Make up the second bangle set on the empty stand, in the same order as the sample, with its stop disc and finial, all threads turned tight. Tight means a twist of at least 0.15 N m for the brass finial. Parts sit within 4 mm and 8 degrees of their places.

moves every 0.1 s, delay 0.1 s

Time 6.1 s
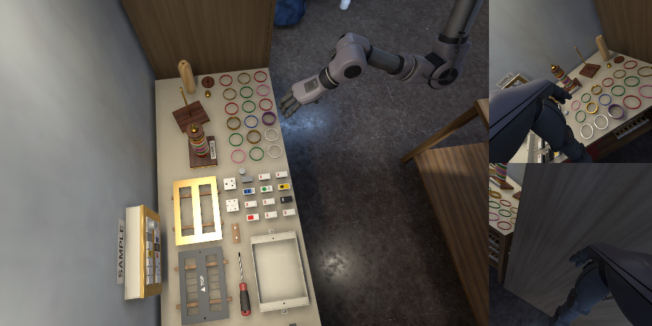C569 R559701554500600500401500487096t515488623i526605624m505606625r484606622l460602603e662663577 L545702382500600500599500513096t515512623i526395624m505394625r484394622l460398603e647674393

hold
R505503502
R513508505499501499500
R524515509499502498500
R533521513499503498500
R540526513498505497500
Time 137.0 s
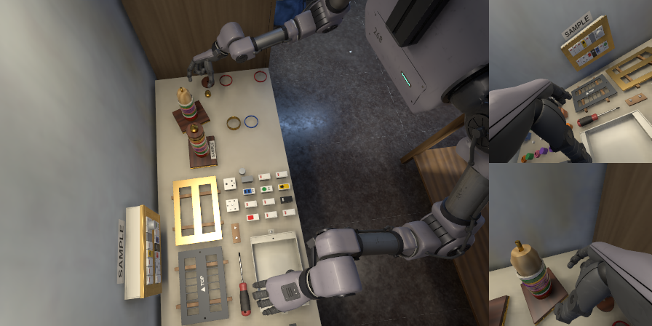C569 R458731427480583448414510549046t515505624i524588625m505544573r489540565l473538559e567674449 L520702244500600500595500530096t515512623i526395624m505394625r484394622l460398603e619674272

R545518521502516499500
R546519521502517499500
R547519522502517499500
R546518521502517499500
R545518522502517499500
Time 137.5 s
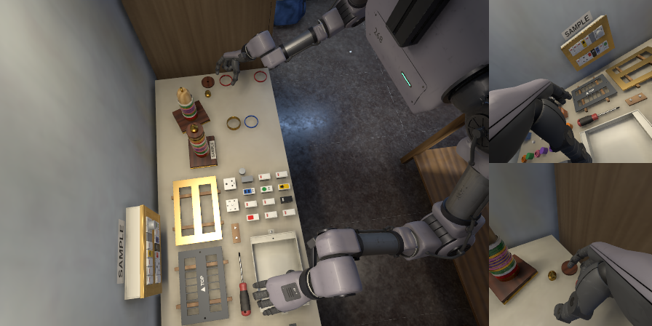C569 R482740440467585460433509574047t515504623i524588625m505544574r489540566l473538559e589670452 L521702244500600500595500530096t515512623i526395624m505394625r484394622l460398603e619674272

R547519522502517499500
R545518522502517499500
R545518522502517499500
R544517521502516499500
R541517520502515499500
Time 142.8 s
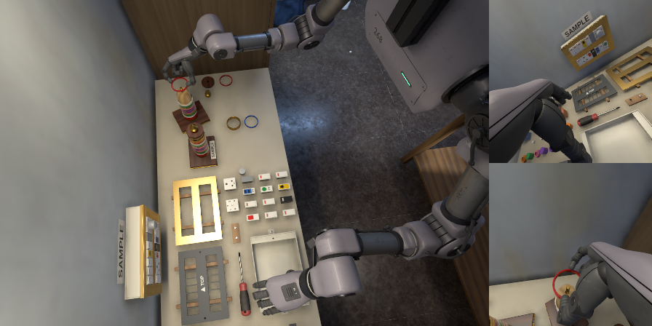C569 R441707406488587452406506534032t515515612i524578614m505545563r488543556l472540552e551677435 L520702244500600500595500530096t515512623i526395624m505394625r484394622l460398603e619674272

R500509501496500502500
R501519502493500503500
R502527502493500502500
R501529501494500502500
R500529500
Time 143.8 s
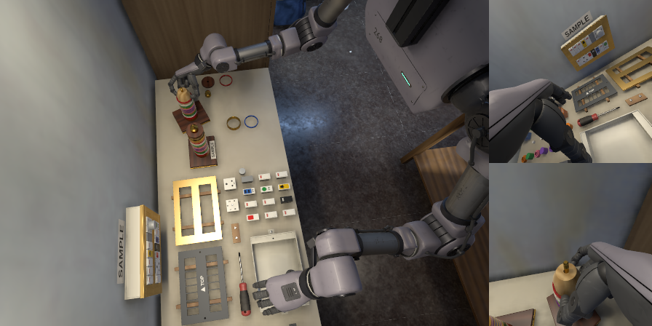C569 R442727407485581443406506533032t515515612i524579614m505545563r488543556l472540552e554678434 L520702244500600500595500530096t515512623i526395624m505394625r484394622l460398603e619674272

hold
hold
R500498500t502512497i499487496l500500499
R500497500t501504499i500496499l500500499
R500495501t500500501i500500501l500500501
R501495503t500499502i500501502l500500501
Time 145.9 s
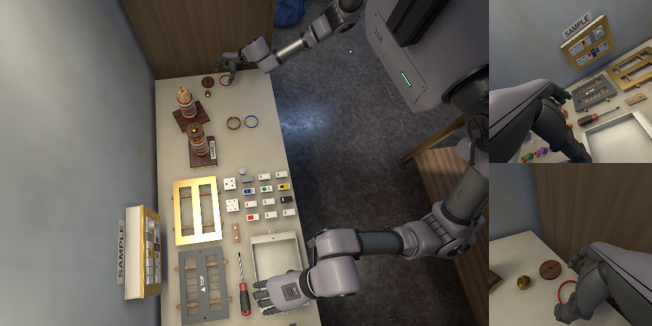C569 R476754453465588468441505580047t515504623i524588625m505544574r489540566l473538559e580673449 L521702244500600500595500530096t515512623i526395624m505394625r484394622l460398603e619674272

R503512504500502500500
R501506501
hold
hold
R499500500
hold
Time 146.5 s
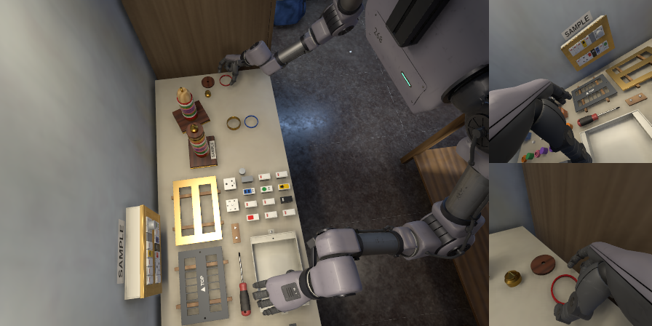C569 R478760456463588471445505583047t515504623i524588625m505544574r489540566l473538559e579674447 L520702244500600500595500530096t515512623i526395624m505394625r484394622l460398603e619674272

hold
hold
R500509500t500502498i500498498
R500517499t500505493i500495493
R500515498i500495492
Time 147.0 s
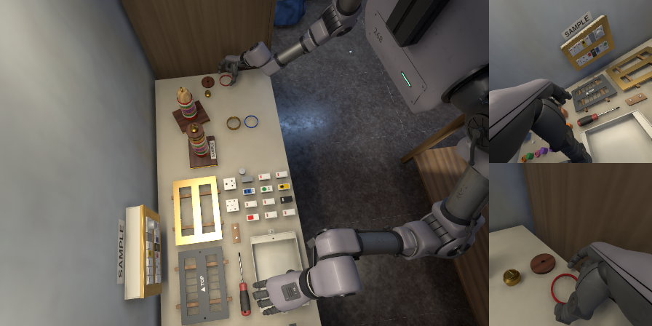C569 R478761456463588471445505583046t515505623i524588624m505544574r489540566l473538559e578675446 L520702244500600500595500530096t515512623i526395624m505394625r484394622l460398603e619674272

R500509499t500504493i500496493
R500505501t500505493i500496493
Rt500506498i500497500
Rt500513500i499488499m500500498r500500498l500500498
R500499500t501521499i499479496m500500497r500500497
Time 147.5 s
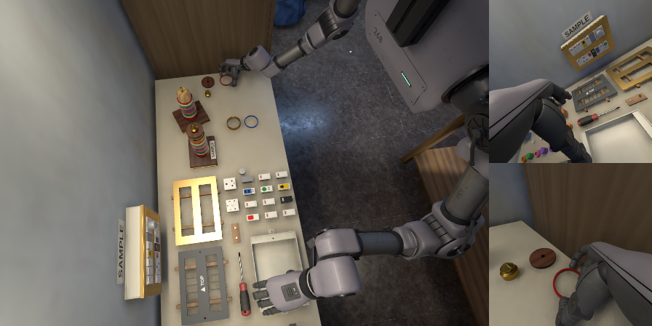C569 R478766455463588470445505583036t516512612i524581614m505544574r489540566l473538559e575676444 L520702244500600500595500530096t515512623i526395624m505394625r484394622l460398603e619674272

Rt501521497m500500497r500500497l500500497
R501500500t501516497i499486496m500500497r500500497
R501500500t501517497i499486495m500500497r500500497l500500498
R501500500i499484495m500500497r500500497l500500498
R501499500t501518496i499484494m500500497r500501498l500500498
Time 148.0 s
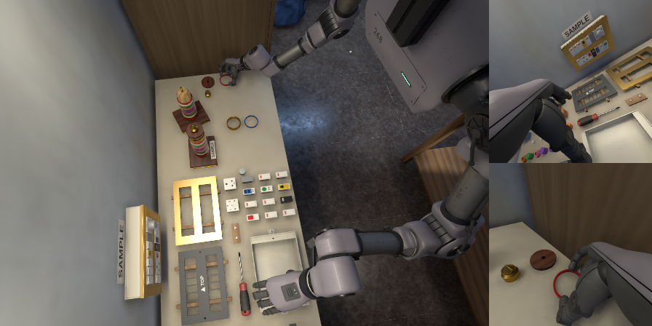C569 R478765455463588470444505583031t516514614i524577615m505544569r489540560l473538556e575676445 L520702244500600500595500530096t515512623i526395624m505394625r484394622l460398603e619674272

R501498500
R500496500t502519495i498482493m500500497r500501498l500501498
R499493500t503520495i499481493m500501498r500501498
R499486500
R497477498500499500500t503522494i498480492m500501499r500501499l500501499
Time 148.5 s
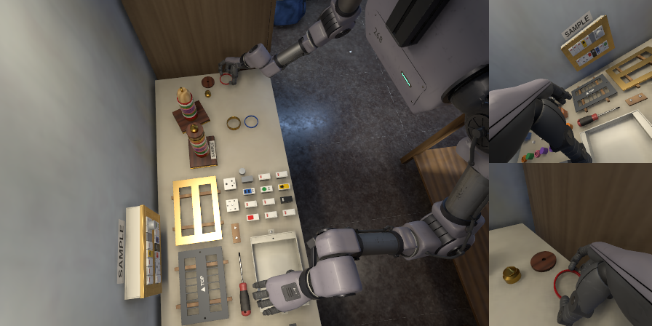C569 R478763455463588471445505583031t514515614i524577615m505544565r488542557l473539553e577675445 L520702244500600500595500530096t515512623i526395624m505394625r484394622l460398603e619674272

R489466491500496500500
R480459483500493500500
R473456477500491500500
R471458476499490500500t504522494i498479492m500500499r500501499l500501499
R471459474499489501500
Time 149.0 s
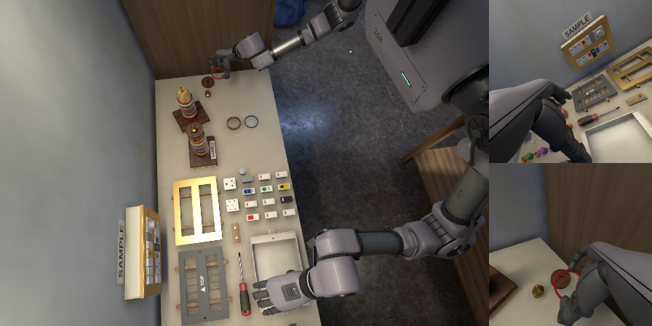C569 R469743447467588467436505577032t514515614i524577615m505545564r488542557l472539552e579673450 L520702244500600500595500530096t515512623i526395624m505394625r484394622l460398603e619674272

R471460474500489501500
R470459472500489500500
R470461472499489500500
R470462470499488500500
R471463468499487500500
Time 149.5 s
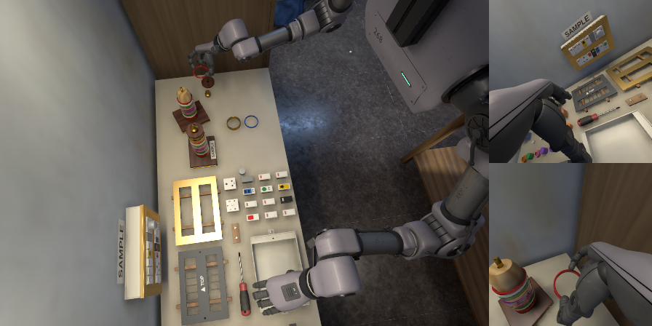C569 R454721431474588459422505562032t515514614i524577615m505545563r488543556l472540551e569674450 L520702244500600500595500530096t515512623i526395624m505394625r484394622l460398603e619674272

R472466466499486501500
R473469463499485501500
R478480464499486500500
R486491468499488500500
R494499477500492500500
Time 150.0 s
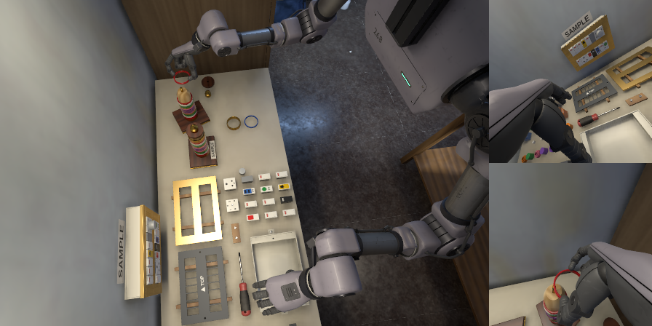C569 R442706412485587453408505540032t515514614i524577615m505545563r488543556l472540551e554676440 L520702244500600500595500530096t515512623i526395624m505394625r484394622l460398603e619674272

R497502486500495501500
R499502494
hold
hold
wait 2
R500508500497500499500
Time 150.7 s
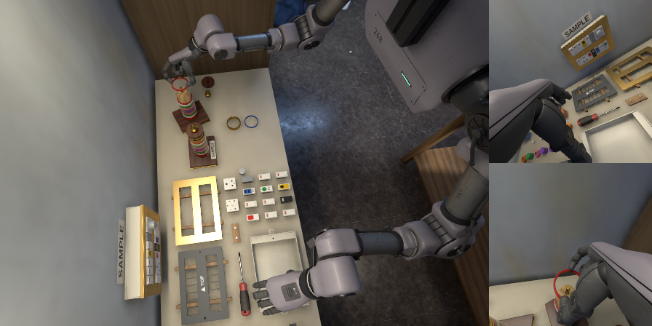C569 R441707407487587452406505534032t515514614i524577615m505545563r488543556l472540551e551677435 L520702244500600500595500530096t515512623i526395624m505394625r484394622l460398603e619674272

R500517500495500499500
R500521501495500499500t504522494
R500521501495500500500
R500519501
R501517500
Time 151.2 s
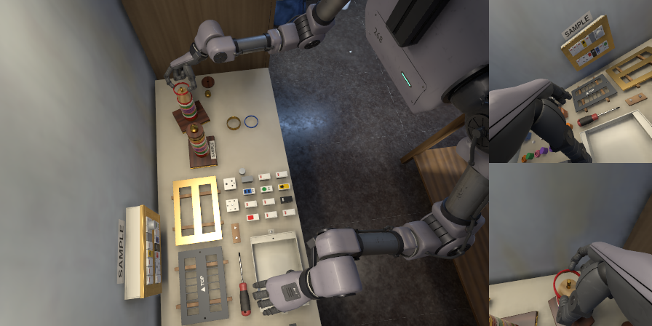C569 R441715406488583445406509533032t516514614i524577615m505545563r488543556l472540551e552677435 L520702244500600500595500530096t515512623i526395624m505394625r484394622l460398603e619674272

R500515499
R500514500
R500513500
R500513500
R500508500
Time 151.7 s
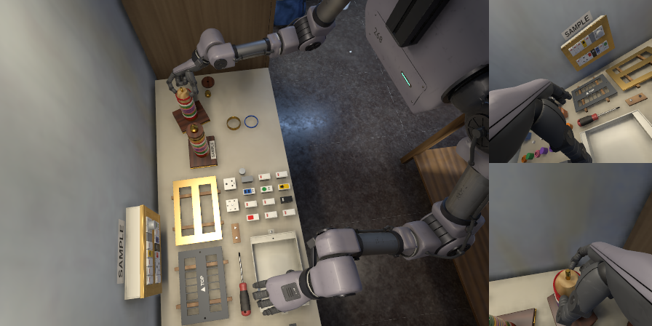C569 R441723406488583445406509533032t516514614i524577615m505545563r488543556l472540551e552678433 L520702244500600500595500530096t515512623i526395624m505394625r484394622l460398603e619674272

hold
hold
hold
R500499500t502517496i498484494
R500497500t501506499i500494499
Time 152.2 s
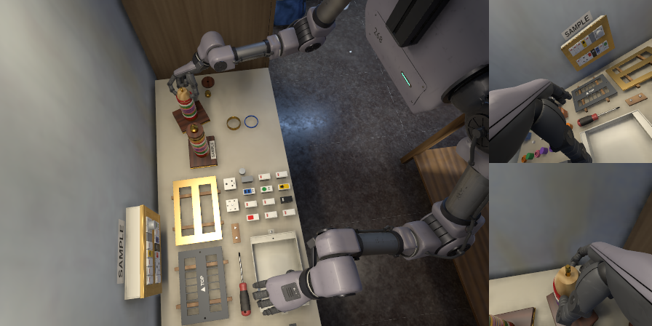C569 R441725406488583445406509533032t516514614i524577615m505545563r488543556l472540551e552678433 L520702244500600500595500530096t515512623i526395624m505394625r484394622l460398603e619674272

R500495501t500500501i500500501
R501494504t500499501i500501501
R503495512t500498502i500501502
R507497521t500498503i500502503
R516501528501503500500t499494506i500506506m500499505r500498504l500498504
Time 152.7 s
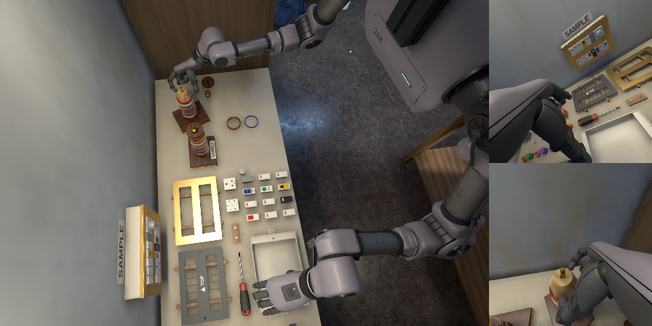C569 R442722410488583445406509533034t516513616i524579617m505545563r488543556l472540551e553677436 L520702244500600500595500530096t515512623i526395624m505394625r484394622l460398603e619674272

R527506529502507500500t499492508i500506508m500500506r500497506l500499504
R538518513502510499500i500506506m500500506r500497507l500499505
R544527496502513499500i500505503m500500506r500499505l500499504
R545532483503515499500t500499501m500499505r500500504l500499504
R543532478503515500500t500498500i500502500
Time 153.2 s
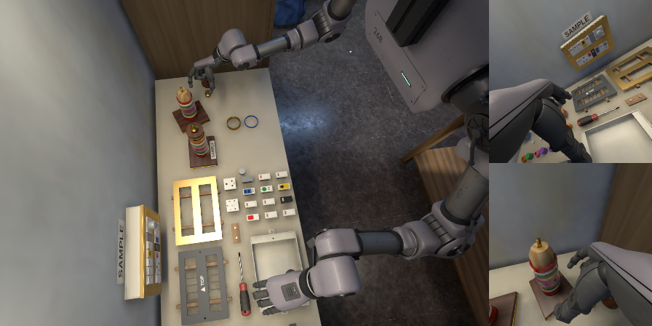C569 R459730418480585451413508549046t515505624i524588625m505544572r489540564l473538557e569677442 L520702244500600500595500530096t515512623i526395624m505394625r484394622l460398603e619674272

R541532476503514500500i500501500
R541533474503513499500m500500501
R538532473503512499500
R536531473503512500500
R529528477503510500500
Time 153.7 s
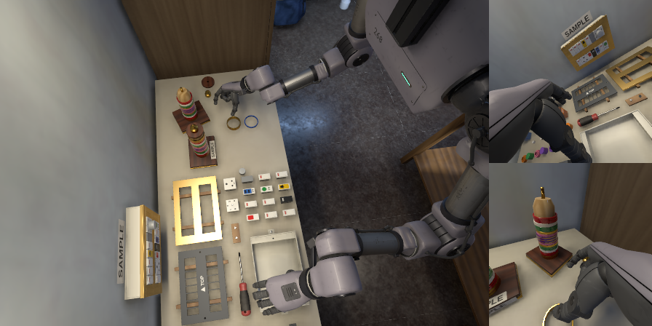C569 R479746407471587461427506568049t515503624i524590626m505544574r489540566l473538559e589680419 L520702244500600500595500530096t515512623i526395624m505394625r484394622l460398603e619674272

R520525484502507500500
R509519492
R503512498
R500506501
hold
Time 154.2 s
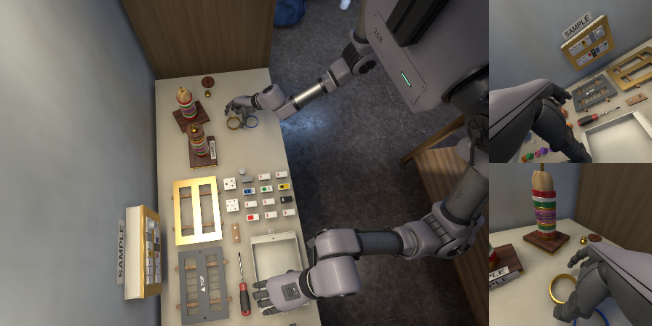C569 R489758400467588467434503575049t515503624i524590626m505544574r489540566l473538559e592680411 L520702244500600500595500530096t515512623i526395624m505394625r484394622l460398603e619674272

hold
hold
hold
R500509499t500504496i500496495
R499518498t500508491i499493491
R499517499t500510487i499491487
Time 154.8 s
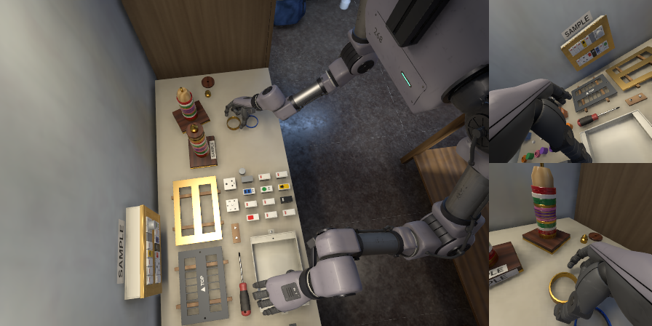C569 R488761400467588467434503575044t515506622i524586623m505544574r489540566l473538559e591680412 L520702244500600500595500530096t515512623i526395624m505394625r484394622l460398603e619674272

R499510500t500510488i499491489
R500504500t500505497i500499500
Rt501501504i500497503m500500499
Rt501503505i499492503m500500497r500500497l500500498
Rt501506503i499489500
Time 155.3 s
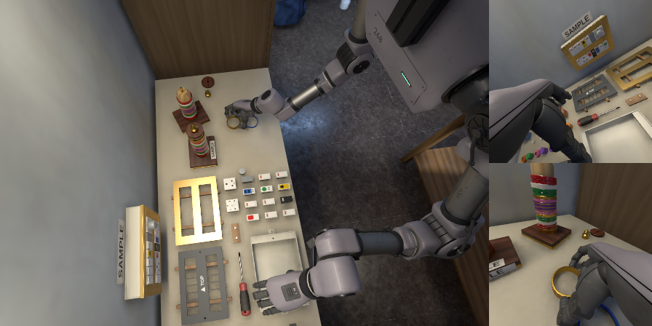C569 R488765400467588467434503575035t515512614i524582616m505544574r489540565l473538559e588681412 L520702244500600500595500530096t515512623i526395624m505394625r484394622l460398603e619674272

R501497499t500508500m500500497r500500497l500500498
R501492499t501509498i500491497m500500497r500500497l500500498
R500485500m500500497l500500498
R498477501m500500497r500500497l500500498
R493466504500498500500m500500497r500501497l500500498
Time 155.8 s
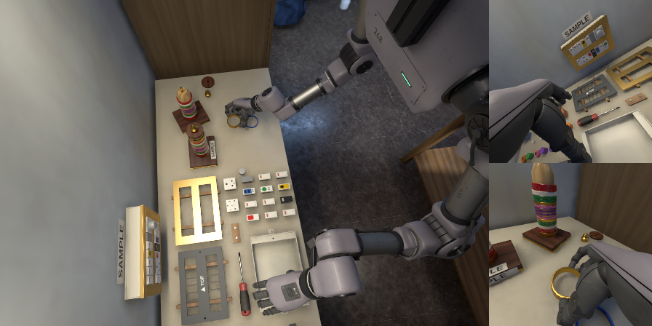C569 R488760400467588467434504575035t515512615i524580615m505544569r489540560l473538556e590680412 L520702244500600500595500530096t515512623i526395624m505394625r484394622l460398603e619674272

R488456507500496500500
R482451511500494500500m500500497r500501498l500501498
R479452512500493500500
R477451512500493500500
R475452511500492500500m500501498r500501499l500501498
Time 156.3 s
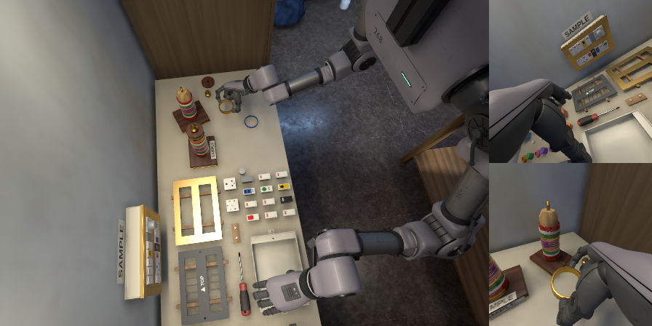C569 R480736404470588463428504569035t515512615i524580615m505544564r488542557l473539553e593679415 L520702244500600500595500530096t515512623i526395624m505394625r484394622l460398603e619674272

R473454510500491500500
R470456510499490501500
R466459509499489501500
R462464508500488500500
R456470506500486500500
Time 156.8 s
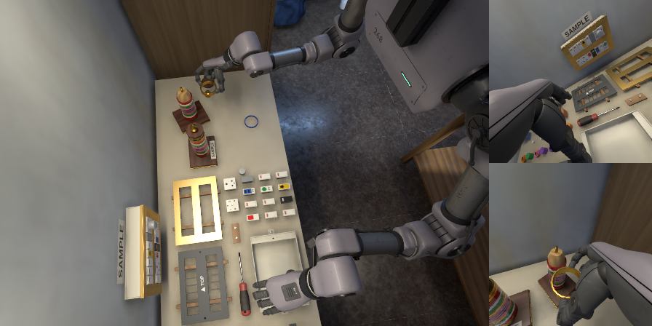C569 R464713408476587457416504554035t515512615i524580615m505545563r488543556l472540551e579680428 L521702244500600500595500530096t515512623i526395624m505394625r484394622l460398603e620674272

R453479503499486501500
R458491500499488501500
R467499498499490500500
R479503498499494500500
R487502499500497501500
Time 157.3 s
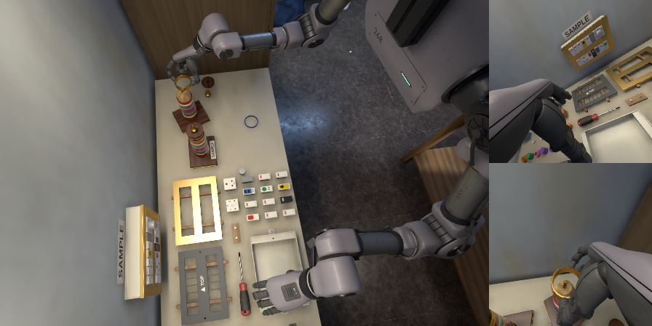C569 R444706408487587452406505534035t515512615i524580615m505545563r488543556l472540551e555677437 L520702244500600500595500530096t515512623i526395624m505394625r484394622l460398603e619674272

R494502499
R498501499500499500500
R500500500
hold
hold
